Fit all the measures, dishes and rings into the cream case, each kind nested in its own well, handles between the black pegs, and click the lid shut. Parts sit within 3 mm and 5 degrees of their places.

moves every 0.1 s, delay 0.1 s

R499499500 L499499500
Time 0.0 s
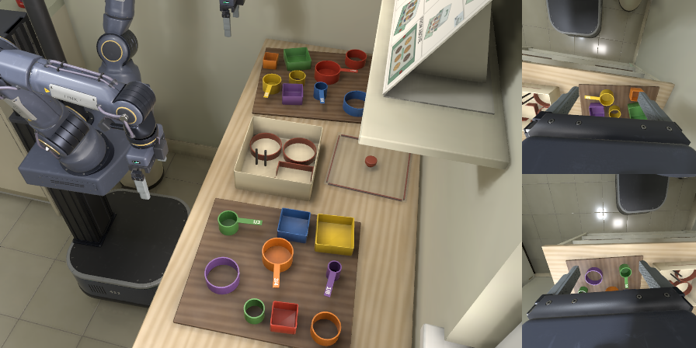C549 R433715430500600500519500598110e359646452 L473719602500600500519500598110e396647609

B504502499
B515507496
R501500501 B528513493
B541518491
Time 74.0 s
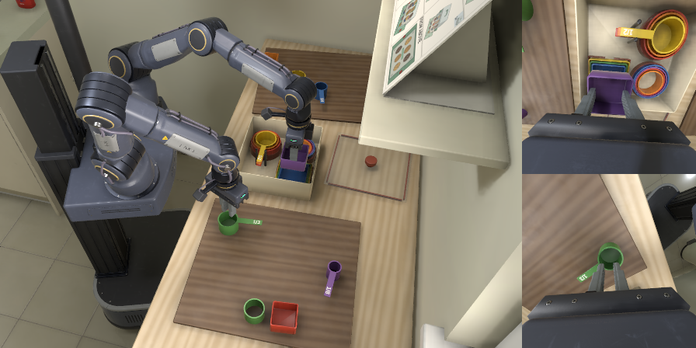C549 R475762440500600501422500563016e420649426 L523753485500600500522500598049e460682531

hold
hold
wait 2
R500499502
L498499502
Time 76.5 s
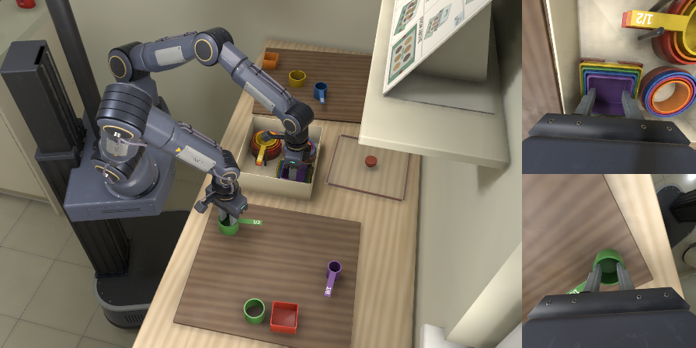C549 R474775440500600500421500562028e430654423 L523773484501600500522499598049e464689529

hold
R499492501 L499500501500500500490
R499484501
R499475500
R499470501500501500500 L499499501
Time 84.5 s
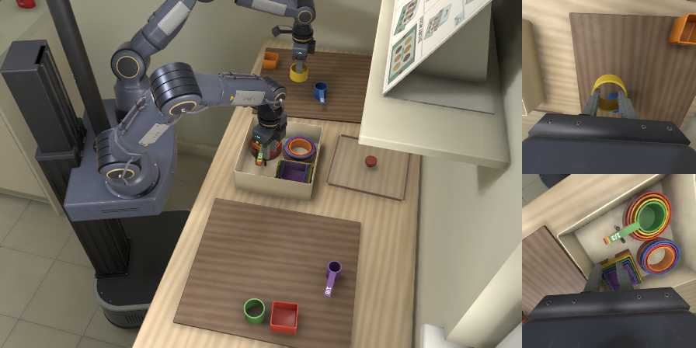C549 R504755486500600500556499583027e451657443 L531752581500600500519500598033e455672583

R504499448500494500500 L499499468
R503500449500494500500 L498499468
R503500450499495500500 L498500469
R503499448499495500500 L498500468
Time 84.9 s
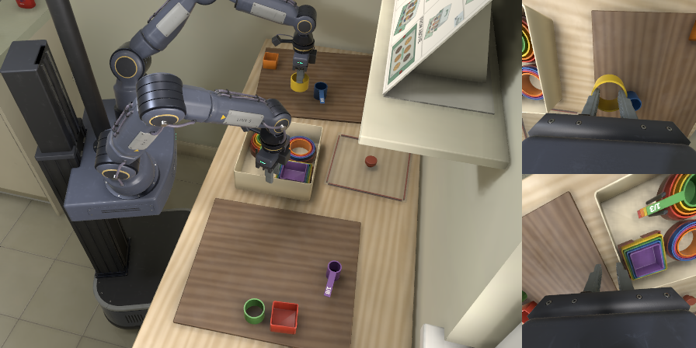C549 R506755463500600501548499588027e445656433 L531752567500600500520500598033e456670577

R503499450500494500500 L498499469e504502490
R503499449500494500500 L498499469500501500500
R503499449499494500500e496506483 L498499470
R503499450499495500500 L498499470
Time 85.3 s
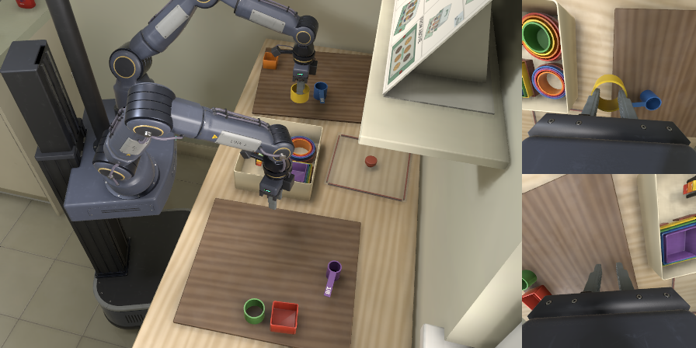C549 R507755440500600501541499591027e441657426 L530752553500600500520500598034e457671572

R503500449500495500500 L498499469
R503500450500494500500 L498499469
R503499449499494500500 L498500469499501499500
R503499450499494500500 L498500470
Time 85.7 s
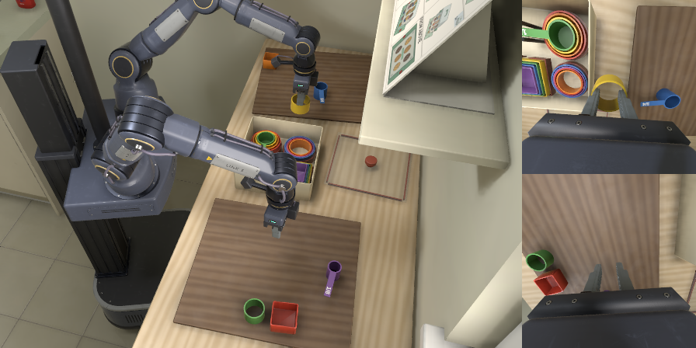C549 R509756417500600501532499595027e440660419 L530752539499600501521500598034e459671565

R503499449500494500500 L498499469
R503499451500495499500 L498499470
R503499450499495499500 L498500471
R503502450499494500500 L498501475
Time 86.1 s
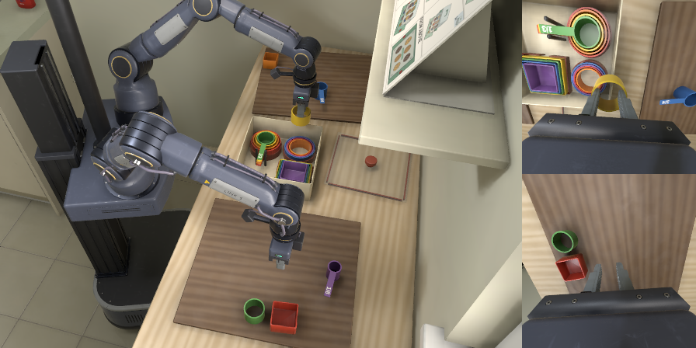C549 R511756395500600501524499597027e441665413 L529752526500600500522500598034e460673557

R503505451499494500500 L499502479500501500500
R503511461500495500500 L499502484
R502515472500496500500e507524485 L498502487
R500516484499497500500 L498503491
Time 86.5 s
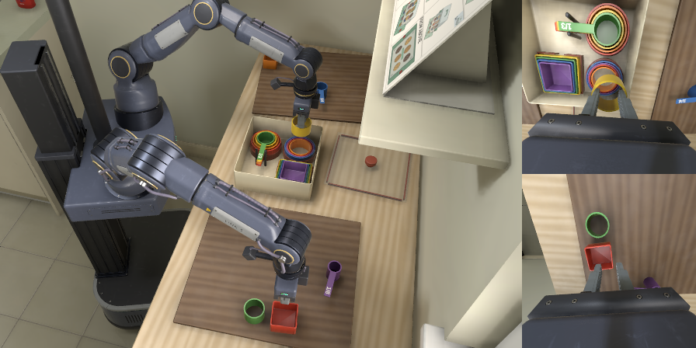C549 R512758374500600501516499599027e445674406 L529753516500600500522500598034e461675551

R499512494 L498503494
R499506500 L499501498
hold
hold
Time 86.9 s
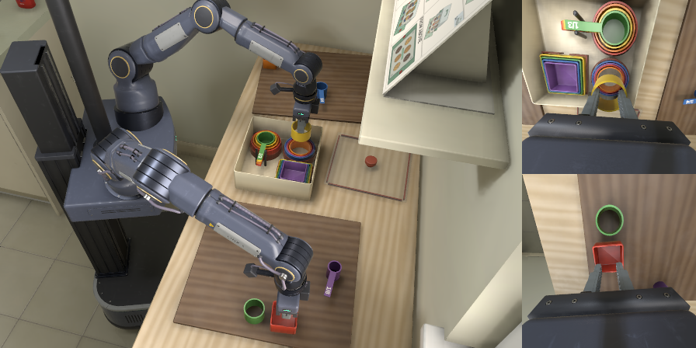C549 R513764370499600500513500599027e446679403 L529754512500600500522500597034e462676549

hold
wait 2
R499498503 L498500503
hold
R499498502
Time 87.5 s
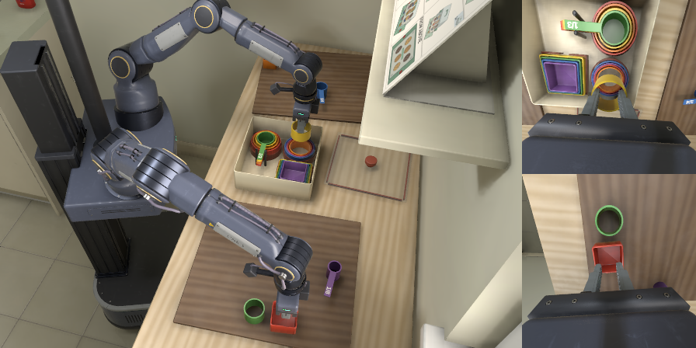C549 R513764370500600500513500599027e446679403 L529754513500600500522500597034e462676549

hold
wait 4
R497508500 L500510501
R496517500 L501521501
R496521500 L500529502
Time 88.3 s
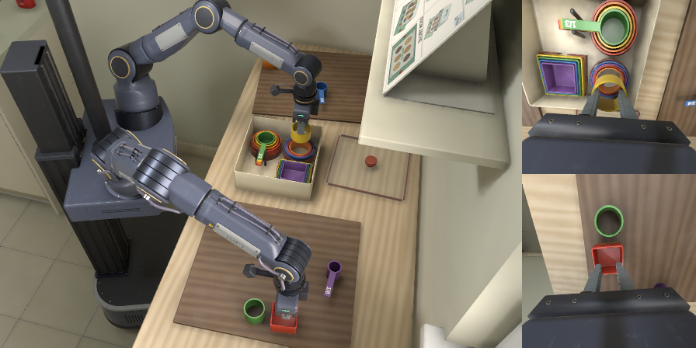C549 R512765370500600500513500599027e446679403 L529756513500600500522500597034e462677549

R498519501500501499500 L499531502
R499514501 L499527501
R499508501500500500515 L499521500
L499517501
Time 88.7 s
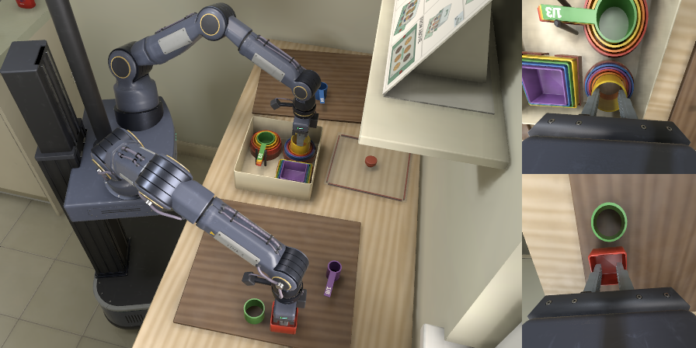C549 R512775370500600500514500599027e447682402 L530770513500600500522500597034e465682549

L499515501
R499499501 L498513501
L498510501
L499504501
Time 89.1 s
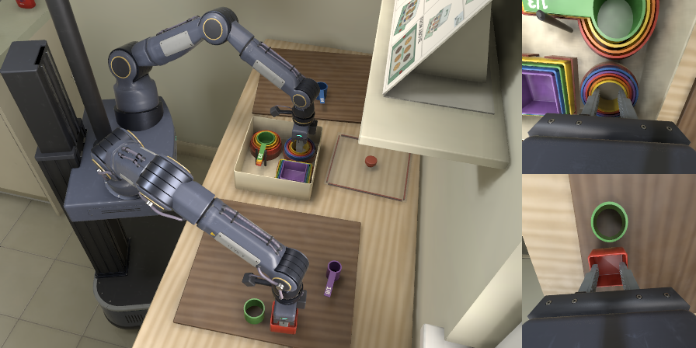C549 R512775370500600500514500599038e448683402 L529777513500600500522500597034e467685548

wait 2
R499499501
R499498501 L499500501500500500490
R499491501
R499482501
R499470501
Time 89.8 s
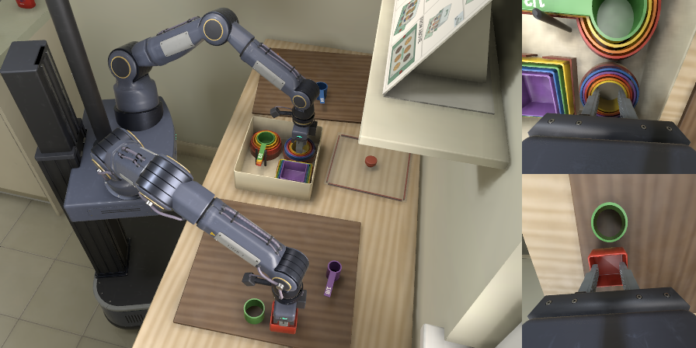C549 R512774370500600500514500599038e448682402 L529777513500600500522500597031e467685548

R499460503 L499498501
R500456511 L499494501
R500459521500501500500 L499489501
R502472534 L499479500
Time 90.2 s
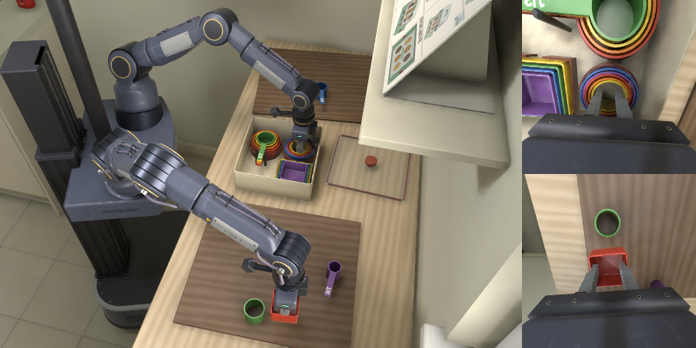C549 R512759372500600500514500599038e445675405 L529777513500600500522500598023e467685548

R503486545500501500500 L499468501500500500484
R503495549500501500500 L500460505500499499500
R503498551500501500500 L503457512499498497500
R503499551500501500500 L507469527499498497500
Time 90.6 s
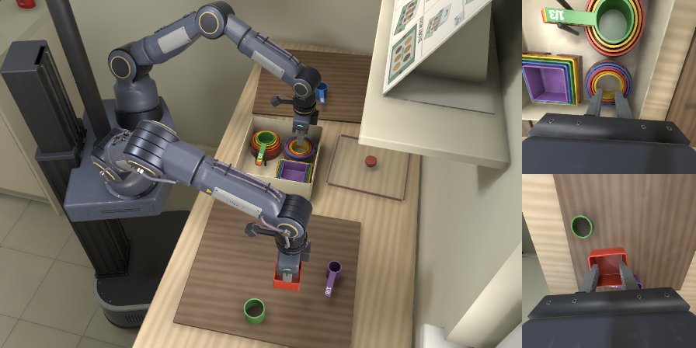C549 R514751389500600500515500599038e442667412 L530764514501600500522500598023e464679549

R504499552500501500500e502494511 L512484541499497496500
R504498551 L514495548499497496500
R503499552501501500500 L514498549499497496500
R503499551 L514499549500497496500
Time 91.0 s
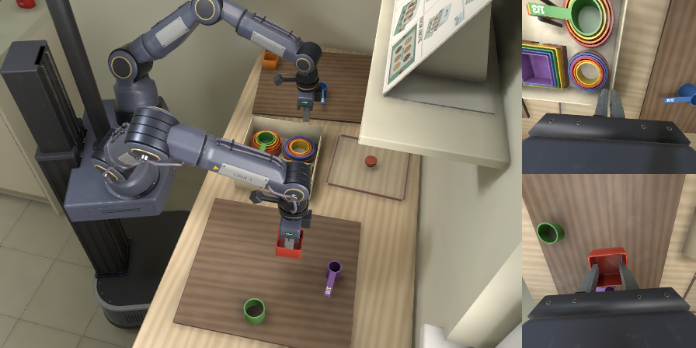C549 R516751412500600499517501599038e443663418 L535755529506600498518500598005e461674559

R503499550500501500500 L514499548500497496500
R503499550500501500500 L514499548499497496500
R504499551 L514499548499497495500
R504499551501501500500 L514500548500497495500
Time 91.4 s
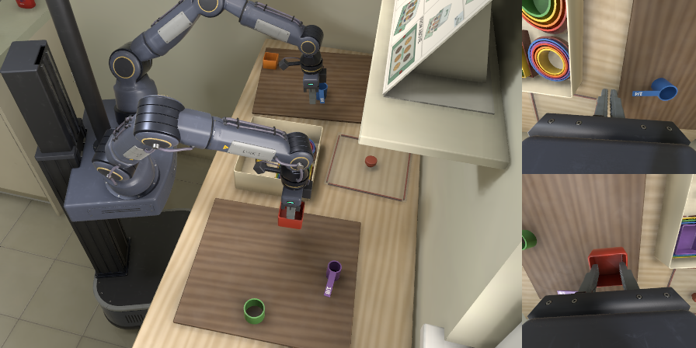C549 R518751434500600500518500598038e446661424 L542755550512599498513501599005e461675569

R503499550 L514500548500497496500
R503499549500501500500 L514501547500497496500
R503499551500501500500e517505517 L513504547500497495500
R504499551 L511509540500497496500
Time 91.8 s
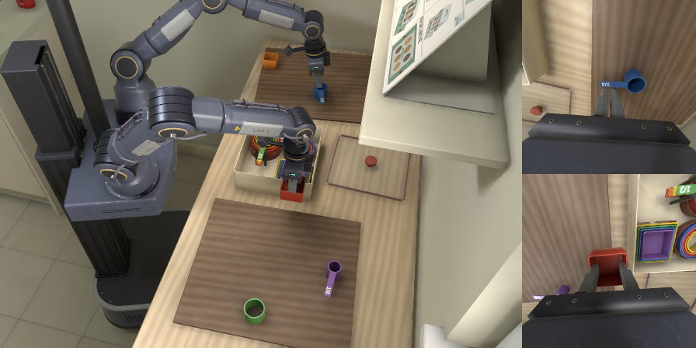C549 R520751456500600500520500598038e452661432 L548756571519598498509500600005e461678578

R503500549500501499500 L509512530500497497500
R502501543 L505513517500498498500
R502502535501501500500 L501511507500499498500
R501504523 L499505501
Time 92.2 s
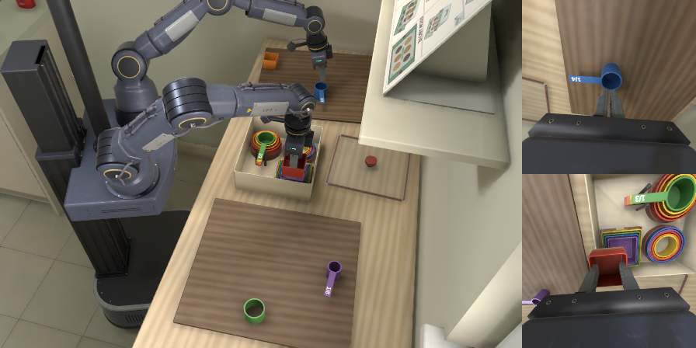C549 R522751477500600499521501598038e458663441 L553761585523597498505500600005e463683584

R500505513
R500503505
hold
hold
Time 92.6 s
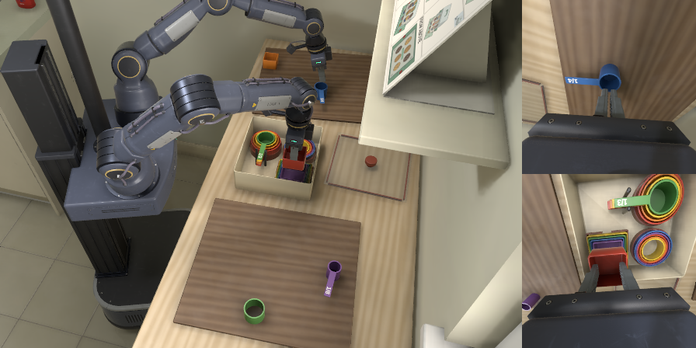C549 R523753484500600500522500598038e461665444 L553762585524597499505500600005e463683584

hold
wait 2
R498500499 L499500499
hold
L499499499
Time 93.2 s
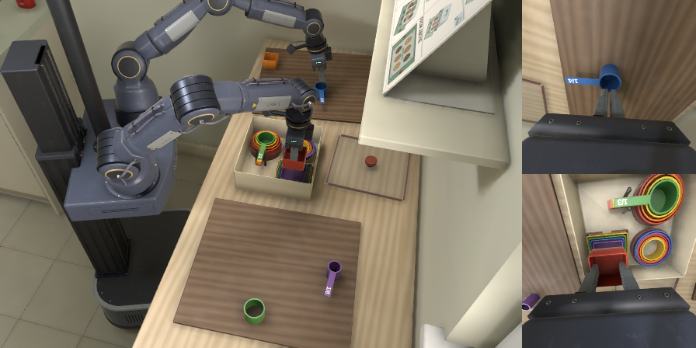C549 R522753484500600500522500598038e461665444 L553763585524597499505500600005e463683584

hold
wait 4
R499507499 L498508500500499500500
R499515500 L497517501500497500500
R500520500 L498521501
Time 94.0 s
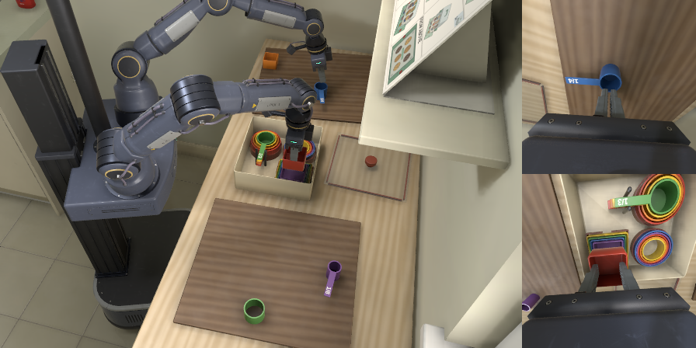C549 R522755484500600500522500598038e461665444 L553764585524597499504500600005e463684584

R499521500 L499519500
R499521500 L499515500
R499519500500500499500 L499508500500500500515
R499517499 L499503499
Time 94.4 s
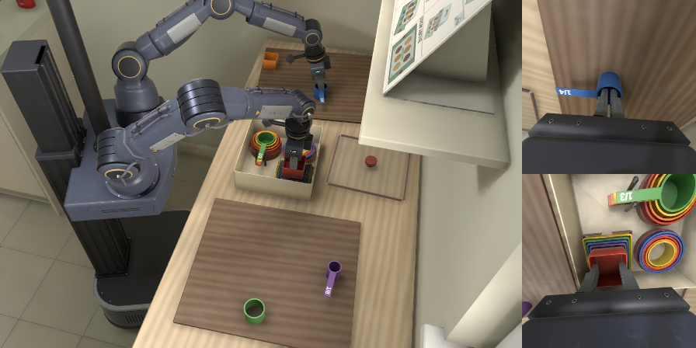C549 R523764484500600500522500598038e465669445 L553772585524597499502500600005e465687584

R499516499
R499513500
R499509500 L499499500
R499504500
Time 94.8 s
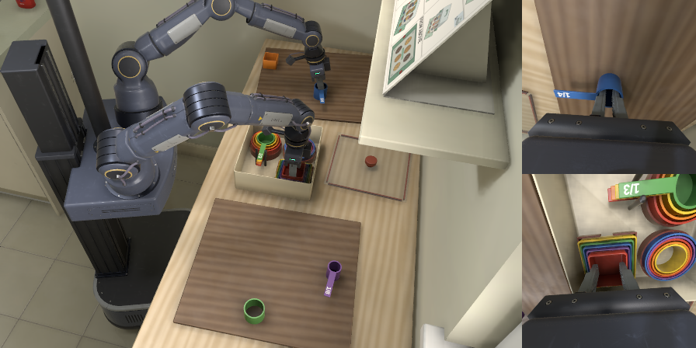C549 R523771484500600500522500598038e467671446 L553773585524597499502500600016e465687584

hold
hold
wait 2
R499500500500500500490 L499494500
Re502504497 L499488500
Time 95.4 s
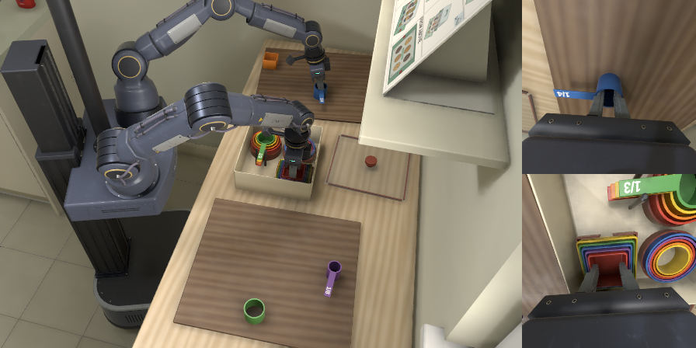C549 R523772484500600500522500598038e467672446 L553773585524597499502500600017e465687584

L499482499
R499499499 L498478499
R499495500 L498473499
R499489500 L497471498
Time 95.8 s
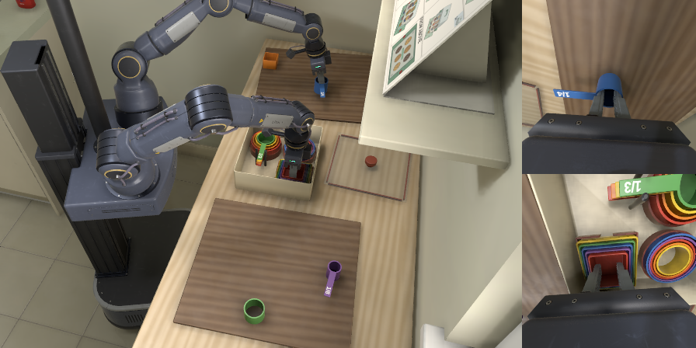C549 R523772484500600500522500598028e468672445 L552765585524597499502500600017e464684584

R499478500 L494470494500501500500
R498469497500500500481 L490471488500502500500
R495466486 L486477483500503500500
R493468474 L483484478500503500500
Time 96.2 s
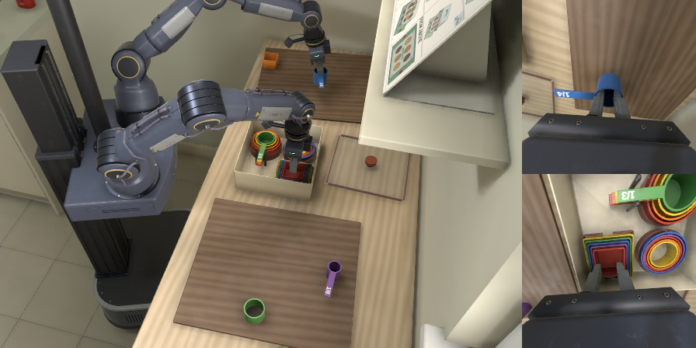C549 R522762483500600500522500598028e464669444 L550753582524597499504500600017e460678583

R489481462 L480491474500502500500
R487494454 L479495473500502500500
R487499450500499500500 L478497472500502500500e488485496
R487499451 L478499472500502500500
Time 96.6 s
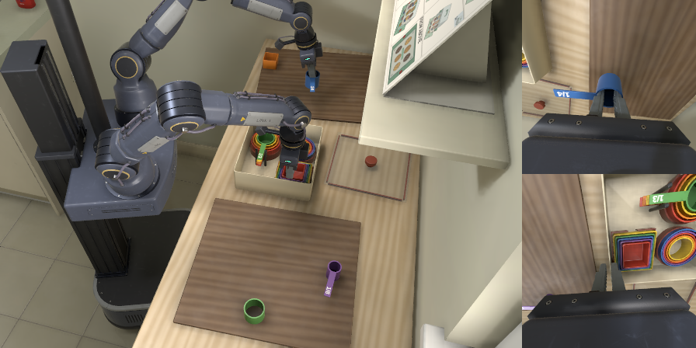C549 R518755468500600500522500598009e455662436 L542750572524597498507500600017e453669580

R487499451 L477500472500503500500
R487500451 L477499472500503500500
R486500451 L478499472500502500500
R486499451 L478499472500502500500
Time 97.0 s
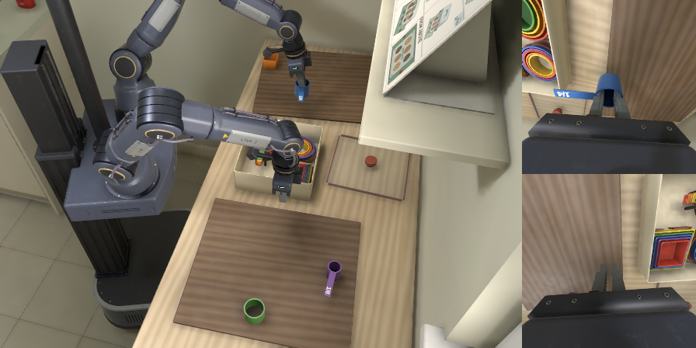C549 R512756444501600501521499598009e446659427 L532749558524597497512500599017e448662578

R487499452499499500500e486500484 L478499473500502500500
R487499451 L477499472500503501500
R486499451 L478499471
R487499452 L478500472499502500500
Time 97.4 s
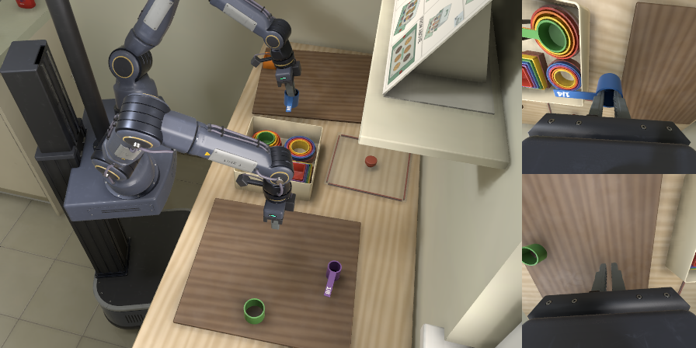C549 R507755422501600500520500598009e438658421 L522749546524597497515500599017e443658574

R487499452500499501500 L477500473499503500500
R487499452 L478499473500503500500
R487499453 L478499473500502500500
R486500452 L478500473500502500500
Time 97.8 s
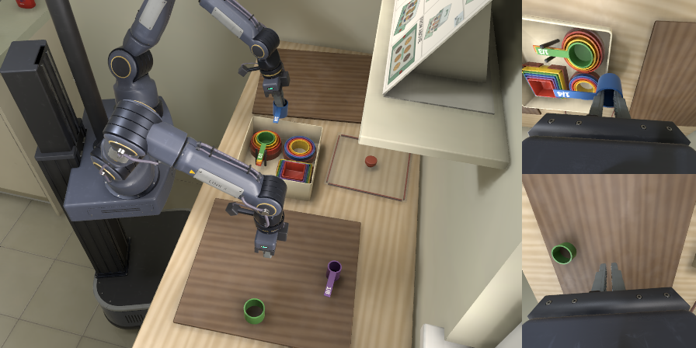C549 R501755401500600501519500598009e434659416 L513749533524597496519500598017e439654569

R486502451 L480501476500502500500
R487505455 L484501481
R490511464 L487502485500501500500
R492516473499499500500 L489503487499502500500
